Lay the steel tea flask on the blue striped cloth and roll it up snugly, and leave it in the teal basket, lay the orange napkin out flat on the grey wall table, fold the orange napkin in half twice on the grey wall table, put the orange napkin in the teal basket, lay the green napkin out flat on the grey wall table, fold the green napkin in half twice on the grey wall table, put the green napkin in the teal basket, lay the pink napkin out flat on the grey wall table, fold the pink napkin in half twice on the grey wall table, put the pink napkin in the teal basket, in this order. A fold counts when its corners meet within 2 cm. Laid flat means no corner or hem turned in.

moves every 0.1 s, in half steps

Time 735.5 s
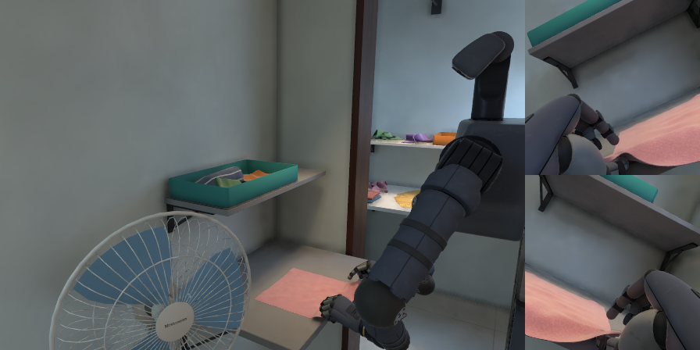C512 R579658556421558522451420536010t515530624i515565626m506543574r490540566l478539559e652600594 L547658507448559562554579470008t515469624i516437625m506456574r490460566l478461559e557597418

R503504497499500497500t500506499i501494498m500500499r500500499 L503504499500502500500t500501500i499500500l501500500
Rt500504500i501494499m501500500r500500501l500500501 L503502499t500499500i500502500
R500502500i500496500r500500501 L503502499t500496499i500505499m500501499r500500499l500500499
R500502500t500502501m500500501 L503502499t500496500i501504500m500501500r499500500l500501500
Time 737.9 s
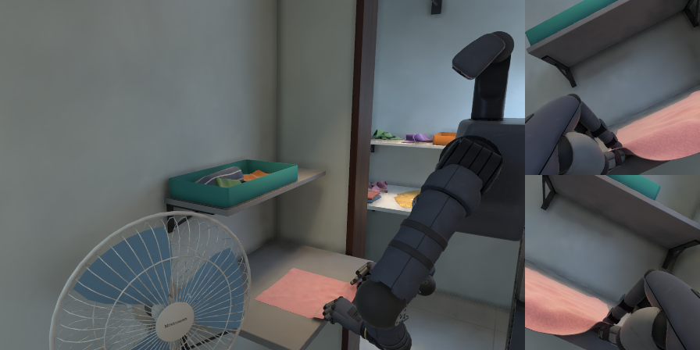C512 R580659555422559521450421536000t515540626i516552626m506543565r490541558l479540552e652600594 L548660507449559562554579469000t514460625i516447626m506457567r490460560l479461554e557597418

Rm500501498r499501499l500501499 Lm500500497l500499498
Lr500499498
Rm500501499r500501499l500501499 Lm500499498l500499499
Rr500501499 Lr499499499l500499499
Rr500502499 Lm500499499
Lm500499499r500499499l500499499
Lr500499499
hold
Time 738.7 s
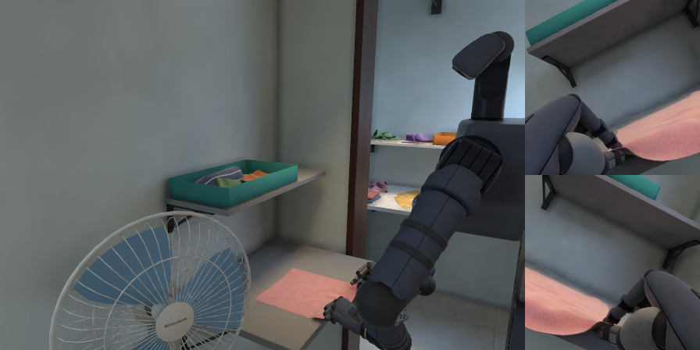C512 R580659555422559521450421536000t515540626i516552626m506545563r490543556l478541551e652600594 L548660507449559562554579469000t514459625i516447626m506455563r490458556l478458551e557597418

R499498502501500498500 L499496502r500499499
R494488504500500496500 L494488504497502497500
R488476508497500492500 L489476506494502493500e478476491
R482466512494498487500 L481466510491502490500
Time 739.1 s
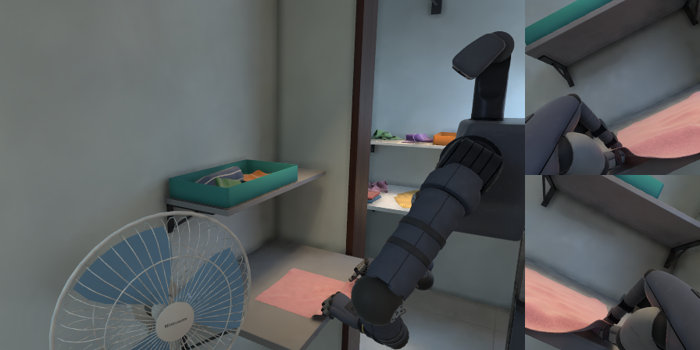C512 R578656556425563519446425537000t515540625i516552626m506545563r490543556l478541551e652598596 L547656508451563561556576466000t514459625i516447626m506455563r490457556l478458551e555595417

R479460515494498483500 L477460515488502487500
R475458516492498482500 L475458516485502483500
R472458517489498479500e491454539 L472458517483502483500
R470460521488498476500 L471460519484502481500
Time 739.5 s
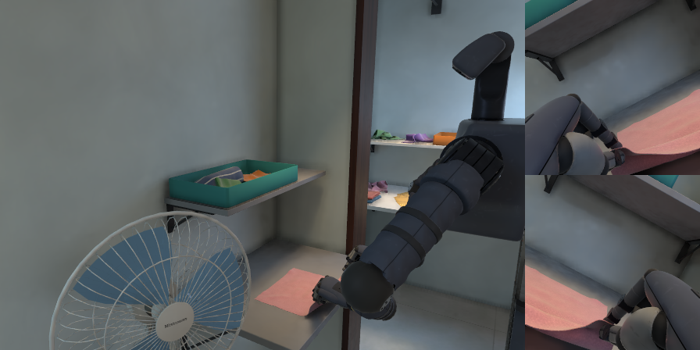C512 R573647560436575514435437541000t515540625i516552626m506545563r490543556l478541551e651589605 L541647511461575553564564457000t514459625i516447626m506455563r490457556l478458551e549586413

R468464522488498476500 L469464520483502478500
R465468523487498473500 L465468523482502476500e465452501
R463472524485498473500 L463472524482502476500e464452510
R459478527485498473500 L460478525482502476500e467456513
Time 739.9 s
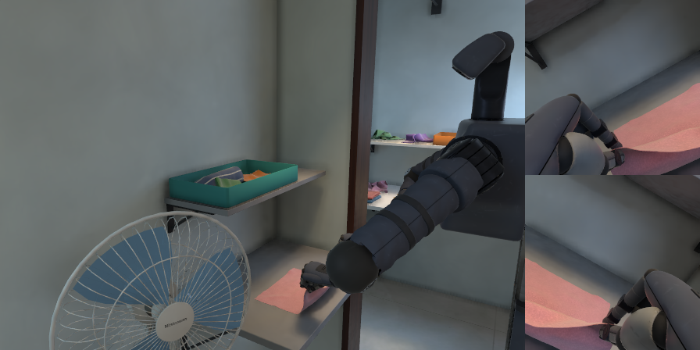C512 R565641565452588504423456546000t515540625i516552626m506545563r490543556l478541551e649578612 L534641516476587542573545449000t514459625i516448626m506455563r490457556l478458551e542576413

R459484529485498473500 L458482526482504476500e469458520
R459486529486498475500 L458486526482504476500e468458526
R459490529486498475500 L458492526483502476500e468458533
R457496528486498475500 L457498528483502476500
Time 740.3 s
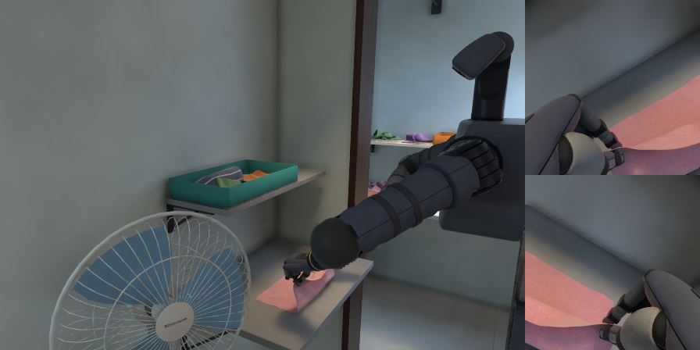C512 R556639571470595494416477548000t515540625i516552626m506545563r490543556l478541551e644568615 L525639521494595531578524443000t514459625i516448626m506455563r490457556l478458551e535567419

R457504528486498475500 L457504528483502476500
R459512527485498477500e461464500 L458512526485502477500
R462518526486498480500e457468494 L460518525485502479500
R464522527486498480500 L463520524486502482500
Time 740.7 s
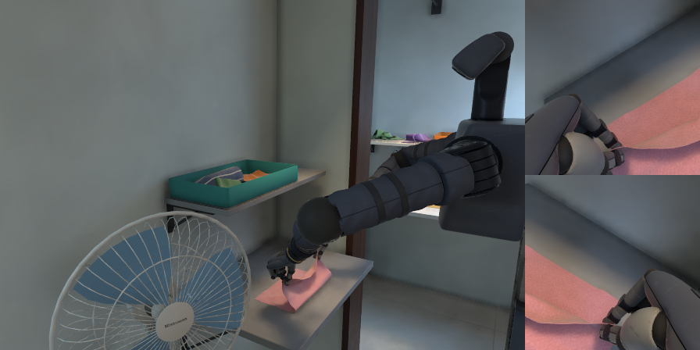C512 R548643576487598483412497548000t515540625i516552626m506545563r490543556l478541551e636561615 L516642527511598519579504439000t514459625i516448626m506455563r490457556l478458551e529560429

R465524525488498480500 L465524523488502482500
R465528523489498483500 L466528521489500483500
R468530522490498487500 L466530521492500486500
R470532521492500488500 L469534520492502486500
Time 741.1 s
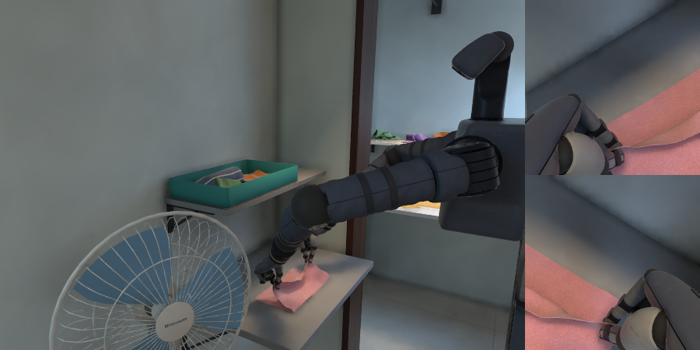C512 R541649581499597474412511546000t515540625i516552626m506545563r490543556l478541551e627558612 L509649532523597512578489439000t514459625i516447626m506455563r490457556l478458551e527556442

R474532518493500491500 L474532518494502489500
R480526514496498494500 L480524514496500494500e500498543
R488518508498500495500e478500485 L488516508497500497500
Re488496493 L495506502499500497500
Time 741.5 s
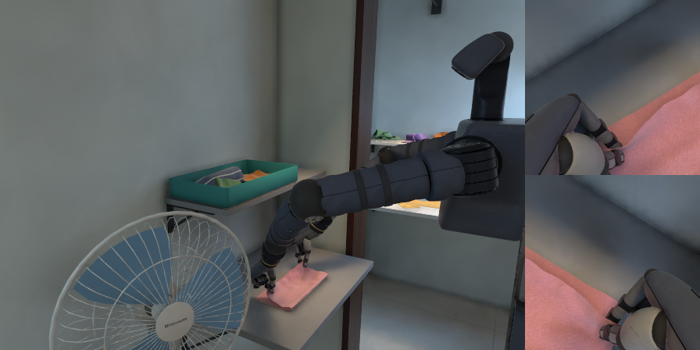C512 R537654583504596471413517546000t515540625i516553626m506545563r490543556l478541551e620558608 L505654534528596509577484438000t514459625i516447626m506455563r490457556l478458551e527556452

R500500500500500500500
L501500498
hold
hold
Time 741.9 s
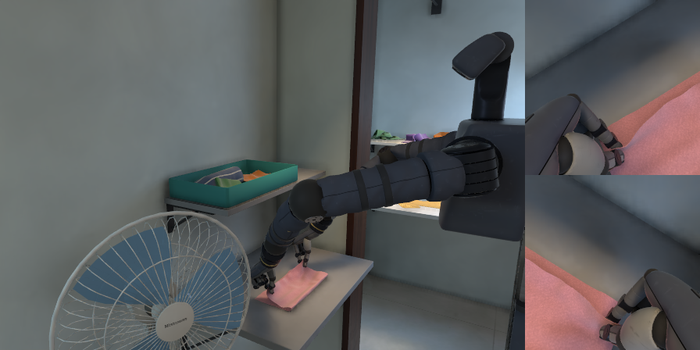C512 R537654583503596471413517546000t515540625i516553626m506545563r490543556l478541551e620558608 L505654534528596509577483439000t514459625i516447626m506455563r490457556l478458551e527556452

R495504502 L495504502
R490506505 L487508506
R489508506498500499500 L486508508499500497500
R486508508 L488508508
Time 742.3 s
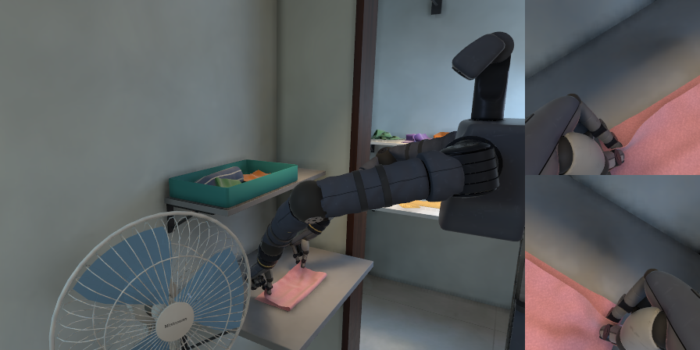C512 R535656584504595470413518546000t515540625i516553626m506545563r490543556l478541551e618559606 L503655535529595509577482439000t514459625i516447626m506455563r490457556l478458551e527557454

R486508508498498499500 L490508509
R489506506 L490508509
R494504504t501510496i501492497m500500502r500499502l500499501 Lt502492497i502508497m500501503r500501502l500501501
R497500501t501500498i500501499m500499507r500499504l501498506 Lt501501499i500499499m500502507r500501504l501502505
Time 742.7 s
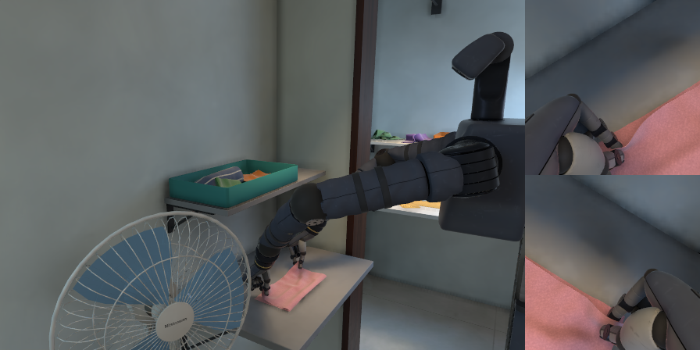C512 R533657586504595470412518545000t515541625i516553626m506544564r490542557l478541552e617560605 L501657537529595508577482439000t514459624i517447626m506456564r490458557l478459551e528559457

Rt500493499i499507499m500499507r500498508l501498505 Lt501507500i499491500m500501507r500502508l500501506
Rt500492500i499507500m500500506r500499505 Lt501509500i499493499m500500506r500501505l501501507
Ri499507500m500500502l500500502 L500500500i499493500
Rt500497500i499503500m500500502r500500502 Lt500503500i499498500m500500502r500500502
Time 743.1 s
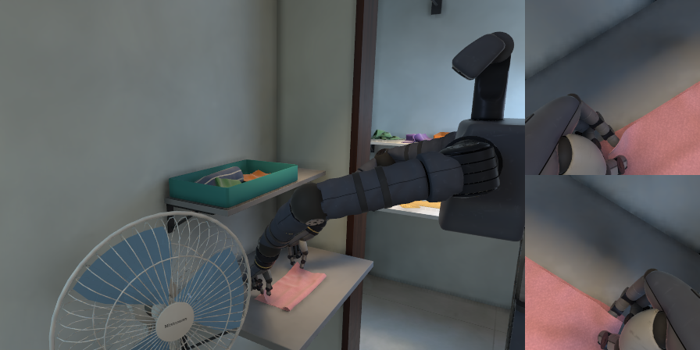C512 R533657586504595470412518545004t515533624i516560625m506544571r490541563l479539557e617560604 L501657537529595509577482439004t515467624i516439625m507456572r490459563l479461559e528559457

Ri500501500m500500502l500500502 Lm500500502
R500500500m500500502r500500502 Lr500500502
Rm500500502l500500502 Lm500500502r500500502
Rr500499501
Rr500499501
hold
Rl501500500
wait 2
R502502501
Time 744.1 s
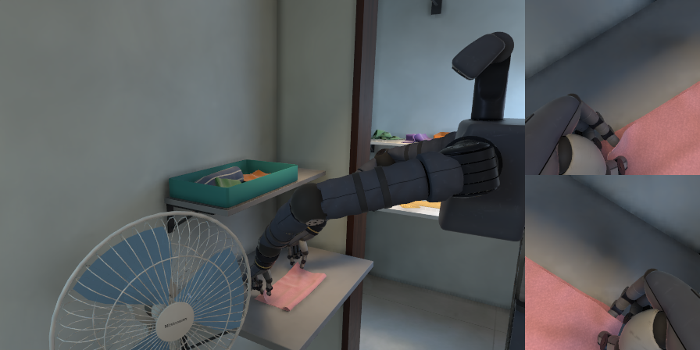C512 R533657586504595470412518545005t515533624i516561626m507544574r490540566l479539559e616560604 L501657537529595509577482439005t515467624i515439626m507456574r490460566l479460559e528559457

hold
hold
hold
R496498500501500498500t500498500i499502500 L495500502498500499500t500503500i500498500
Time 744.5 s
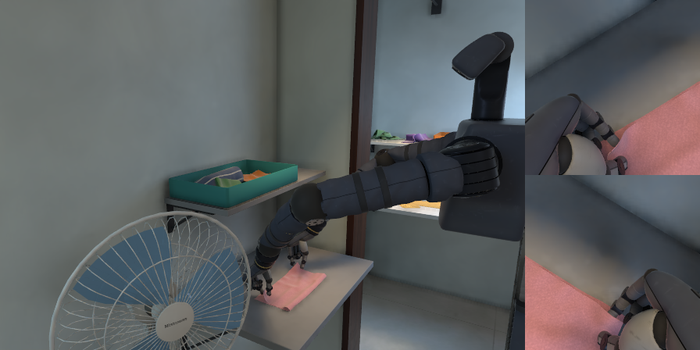C512 R533657586505595470412518545005t515533624i516561626m507544574r490540566l479539559e617560604 L501657537529595508577482439005t515467624i515439626m507456574r490460566l479460559e528559457

R490498503t500495500i499504500 L492502503t500504500i500496500
R490500505i499505500 L492502505499500497500t500505500i500495500
R492502505i500504500 L492502505
R492500503t500496500i500505500 L492502505t500505500i499495500
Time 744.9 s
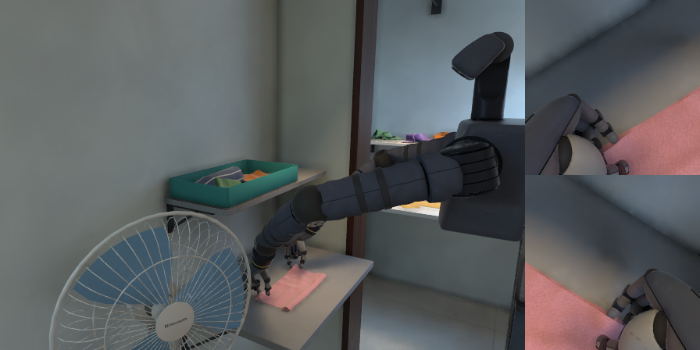C512 R531657587505595470413519545012t515528624i515566626m507544574r490540566l479539559e615561603 L499657538530595508577480439012t515472624i515434625m507456574r490460566l479460559e529561458

R492500505 L492502505
R492502505t500494500i500505500 L493500506t500505500i500495500
R492500505t500496500 L493500506
R492492503t501494500i500506500 L492492505t500505500i500494500
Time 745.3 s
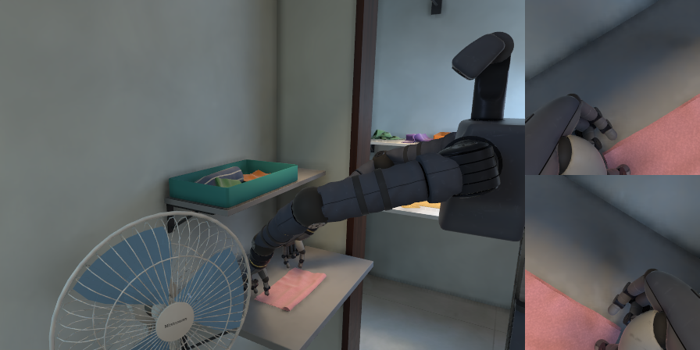C512 R529657588505595470413519545020t515522624i515571626m507544574r490540566l479539559e614562602 L498657539530595507577480439020t515477624i515429625m507456574r490460566l479460559e529562460

R493484506i500503500 L492484505i500497500
R493480506t500494500i500506500e495484502 L490478503t501506500i500494500
R496478505t500497500i500503500 L493478502t500504500i500497500
R501474498503494503500t500497500i500503500 L503478497499500502500t500503500i500497500e493476491
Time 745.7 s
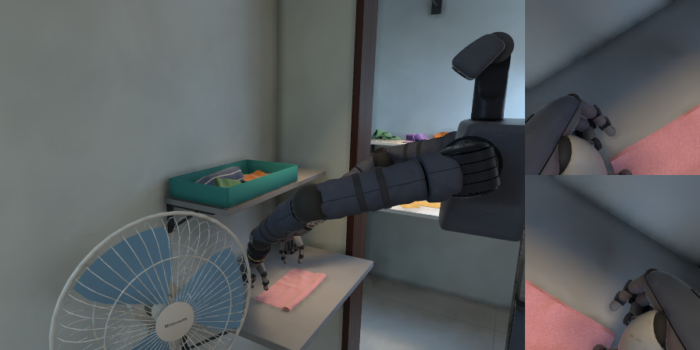C512 R528652589505595471412518544029t515517624i515577626m506544574r490540566l479539559e613559602 L496653540530595508577481439028t515483624i515423626m507456574r490460566l479460559e529560460

R508474490507486505500t500498500i500502500 L517476489500502504500t500502500i500498500e488462487
R515468482508478507500 L528470483500504504500
R522464476512472509500 L535468477500504504500t500502500
R525468473513468511500t500499500 L539472477500506504500
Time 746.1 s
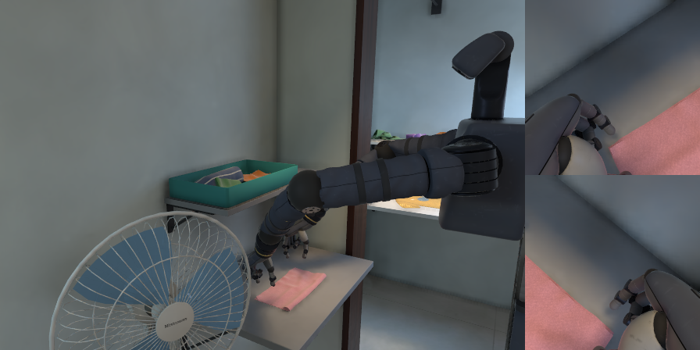C512 R531645585503598479405509529031t515515624i515578626m506544574r490540566l479539559e617553607 L502646536526596507576484437031t515485624i515422626m507456574r490460566l479460559e526551454

R524474473513468511500t500499500i500501500 L539478477500506504500i500499500
R521482474513468511500 L538486474498506506500
R523490475513468511500t500499500i500501500 L537490476498506506500t500501500i500499500
R525494475513470510500 L539494477500506504500i500499500e498492471
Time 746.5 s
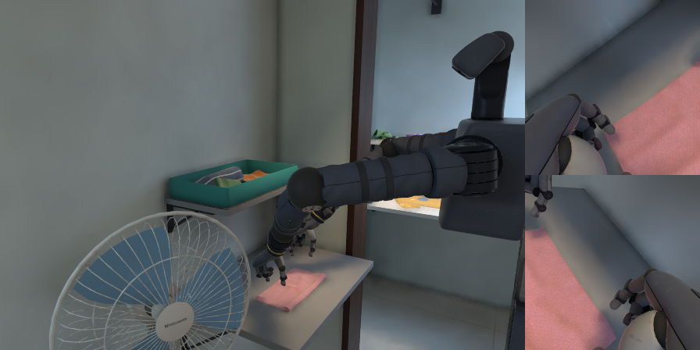C512 R536642580498599490400499505032t515514624i515579626m506544574r490540566l479539559e622551611 L511643530522597506574487434032t515486624i515421625m507456574r490460566l479460559e525548446

R523496475512470509500t500499500i500501500 L539496477500506504500e500500472
R519498479510476508500 L531498482e501504475
R512500485506482507500 L520500486499502502500e501500481
R507502492 L511500494
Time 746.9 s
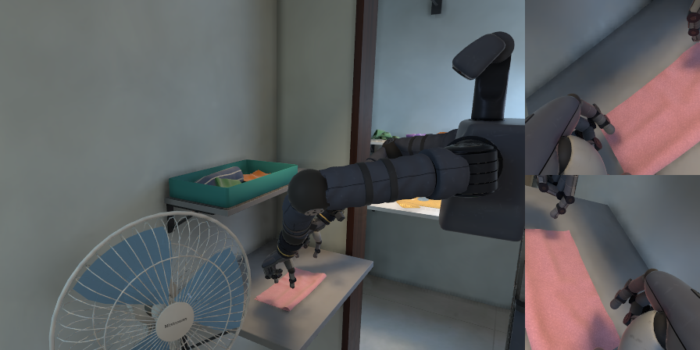C512 R539642576494600496401494488033t515514624i515580626m506544574r490540566l479539559e625551613 L516643527520598505572489432033t515486624i515420625m507456574r490460566l479460559e525548441

R503500499502498501500
hold
hold
L501500498
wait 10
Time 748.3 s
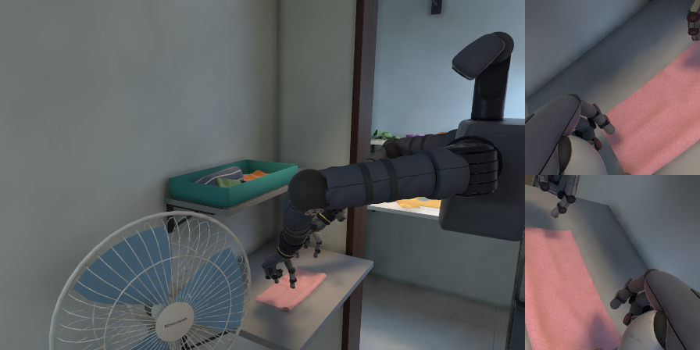C512 R540642576494600496401494488033t515514624i515580626m506544574r490540566l479539559e626551613 L516643527520598505572489432033t515486624i515420625m507456574r490460566l479460559e525548440

hold
R498508499499494502500 L500506500
R494516498500488504500 L502514501
R493524497504484506500 L502522501502502501500
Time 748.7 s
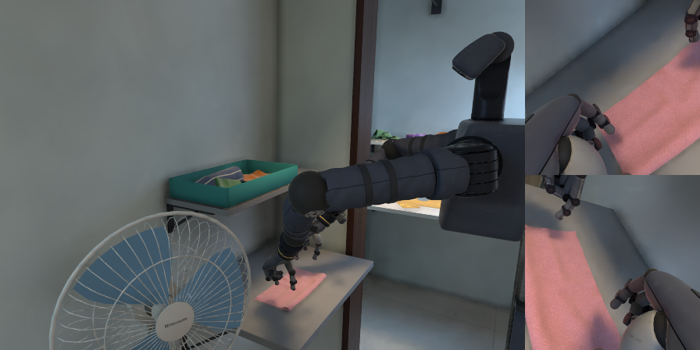C512 R539644576492600496402492482033t515514624i515580626m506544574r490540566l479539559e625552612 L517645527520598505572489431033t515486624i515420625m507456574r490460566l479460559e525549441

R491528496505480508500 L500528500
R489532496505478510500 L500530500
R489534496505478510500 L502530501
R489532496505478508500 L502532501
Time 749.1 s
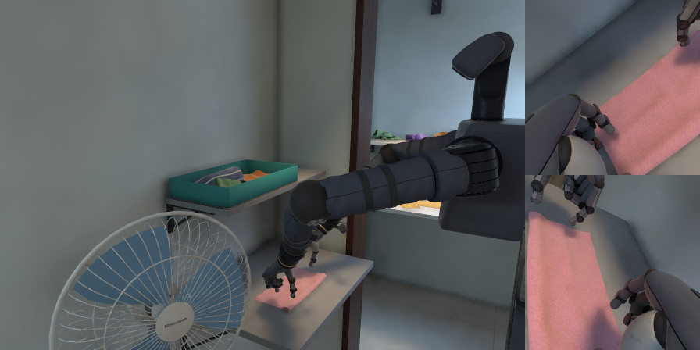C512 R536651575485599498407486465033t515514624i515580626m506544574r490540566l479539559e622556610 L517652527520598505572489431033t515486624i515420625m507456574r490460566l479460559e526554442

R489532496505478508500 L502530501
R490526498505482508500 L500524500501500503500
R494518498502488505500 L500516500
R498508499501494503500 L500508500
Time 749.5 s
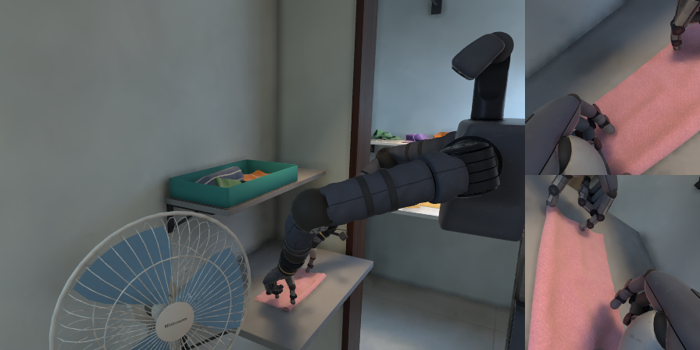C512 R534656574481598499413483454033t515514624i515580626m506544574r490540566l479539559e618559606 L517657527519598506572490431033t515486624i515420625m507456574r490460566l479460559e527559443

hold
hold
L501500498
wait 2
R500502500 L500502500
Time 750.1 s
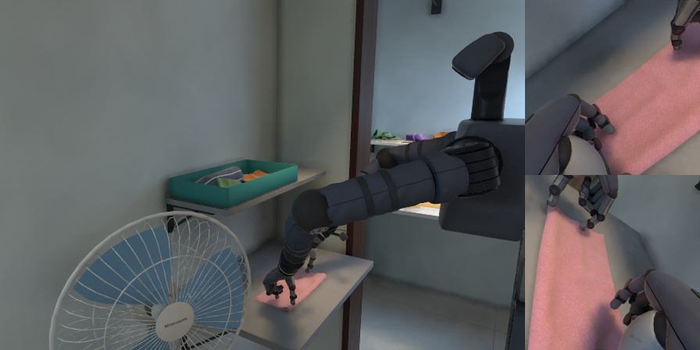C512 R534656574481598499413483454033t515514624i515580626m506544574r490540566l479539559e618560606 L517657527519598506572490431033t515486624i515420625m507456574r490460566l479460559e527559443

R500504500 L500504500
R500506500 L502506501
R500506500 L500506500
R500506500 L500506500
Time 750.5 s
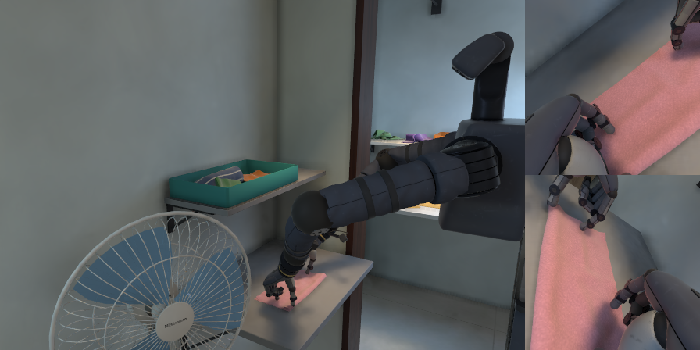C512 R534658574481598499413483454033t515514624i515580626m506544574r490540566l479539559e618561606 L517658527519598506572490431033t515486624i515420625m507456574r490460566l479460559e528560443

R500506500 L500506500
R500504500 L500504500
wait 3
R500502500t500499501 L500502500
R500504500 L502504501
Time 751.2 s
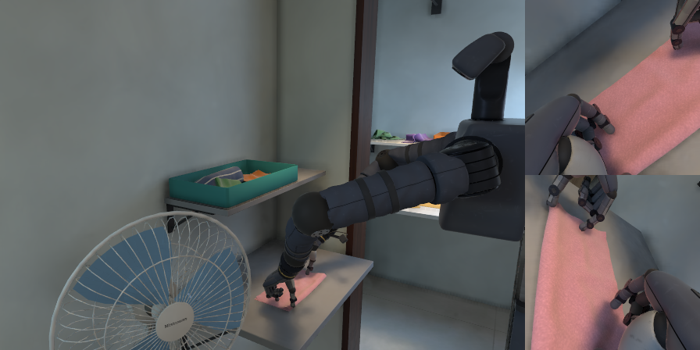C512 R534658574481598499413483454034t515514624i515580626m506544574r490540566l479539559e618561605 L517659527519598506572490431033t515486624i515420625m507456574r490460566l479460559e528561443

L502506501
R500506500
R497508501 L503506499i500499500
R497508503t501499500 L508506495
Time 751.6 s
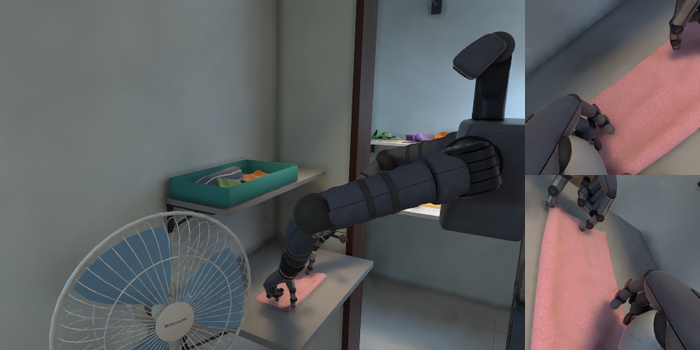C512 R534658574481598499413483454034t515513625i515580626m506544574r490540566l479539559e618561605 L517659527518598506572491431033t515486624i515420625m507456574r490460566l479460559e528561443

R494506504 L514506492
R492506505 L520506488
R489506506 L523506485
R487506506 L523506485i500502500
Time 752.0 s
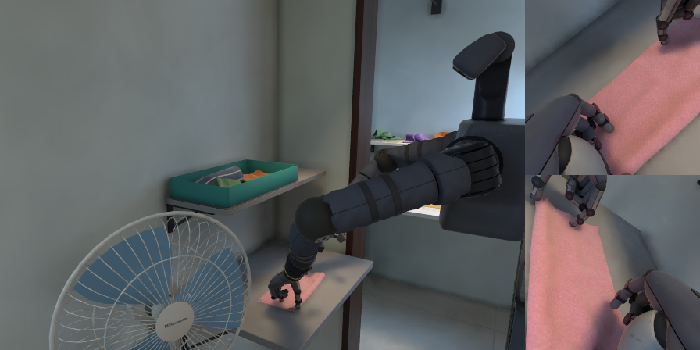C512 R532658575481598499413483454035t516513625i515580626m506544574r490540566l479539559e616560604 L521659525518598506572491431034t515486624i515418625m507456574r490460566l479460559e529562440

R488506504t499500499 L524506488
R488504504 L524506488
R488504504 L524506488i500503500
R486504503t499501500 L526506489
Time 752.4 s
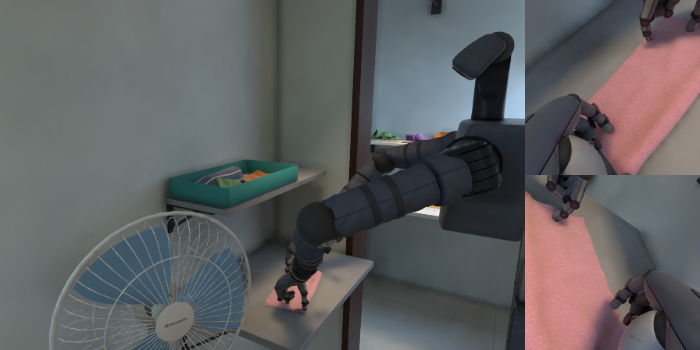C512 R529659576481598499413483454035t516512624i515580626m506544574r490540566l479539559e613560602 L526659522518598506572491431034t515486624i515419625m507456574r490460566l479460559e529564436

R487504501 L526504489
R487504501t499501501 L526504489
R487506501 L525504490
R487506499t499501500 L524504492
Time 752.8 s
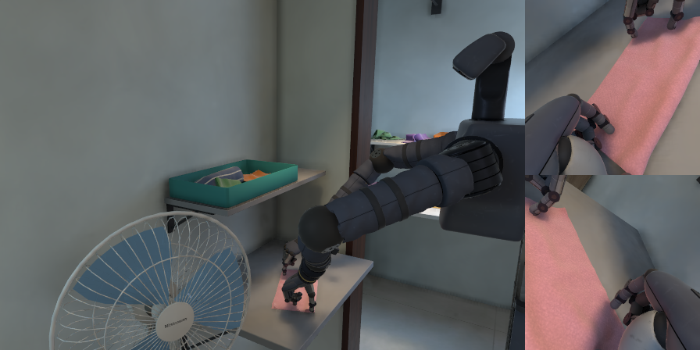C512 R527658576481598499413483454035t515512624i515580626m506544574r490540566l479539559e610559600 L532659520518598506572491431033t515486624i515420625m507456574r490460566l479460559e530566434

R487506499 L524504492
R486506499 L524504494
R486504497 L526504495
R487504495 L526504495
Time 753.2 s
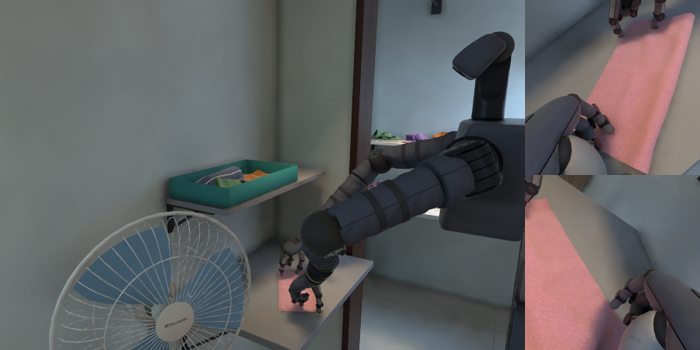C512 R524659575481598500413483454034t514513624i515580626m506544574r490540566l479539559e608559597 L537659519518598506572491431033t515486624i515420625m507456574r490460566l479460559e531567432

R485504494t501501501 L526504495
R485504494 L525504497i501501500
R487506495 L527504498i501501501
R488506493t502502500 L527504498
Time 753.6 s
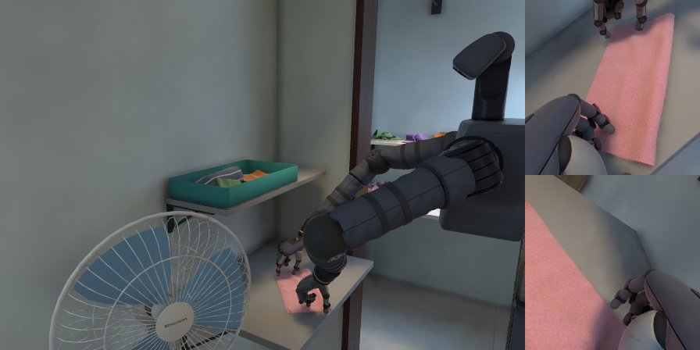C512 R521658574481598500413483454035t514513625i515580626m506544574r490540566l479539559e605559594 L542659519518598506572491431033t515486624i515420626m507456574r490460566l479460559e532569431

R488506491 L526504499
R487506490 L524504499
R487506490 L526504499i500501500
R487506489 L525504501
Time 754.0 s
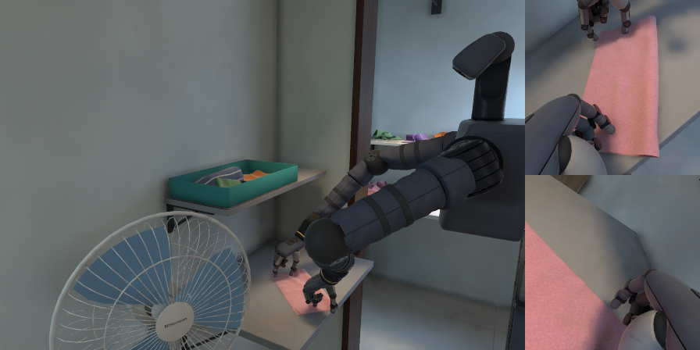C512 R518658572481598500413483454033t514514624i515580626m506544574r490540566l479539559e603559591 L547659519518598506572491431033t515486624i515420626m507456574r490460566l479460559e533571431

R487506489t502501500 L525504503
R489506489 L525504503i500501499
R489508489 L525504501
R488508487 L523502502
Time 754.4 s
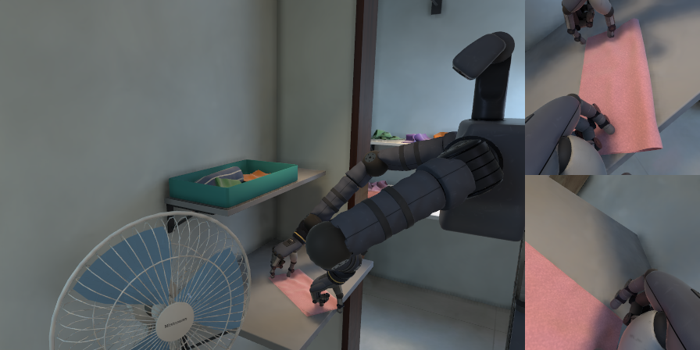C512 R516659570481598500413483454034t514514624i515580626m506544574r490540566l479539559e601560588 L553659519518598506572491431033t515486624i515421625m507456574r490460566l479460559e534573432

R489506483t502501500 L522502504
R489506483 L521502506i500499500
R489506485 L521502506
R491508486 L521502506
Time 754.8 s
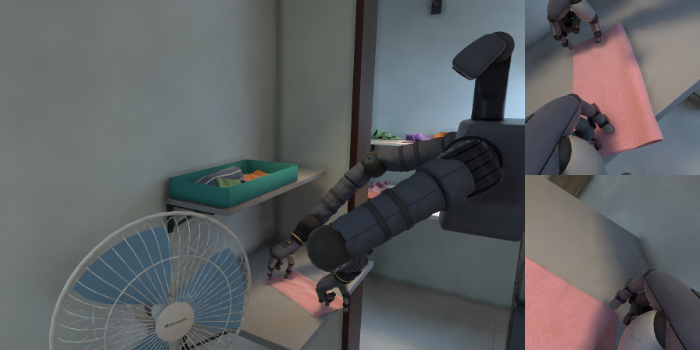C512 R513659567481598500413483454033t515514624i515580626m506544574r490540566l479539559e599560585 L557659520519598506572491431033t515486624i515420625m507456574r490460566l479460559e535576433

R491508484 L521502508
R492506482 L521502508
R492506482t503500501 L519504507i500500501
R492508482 L518502509
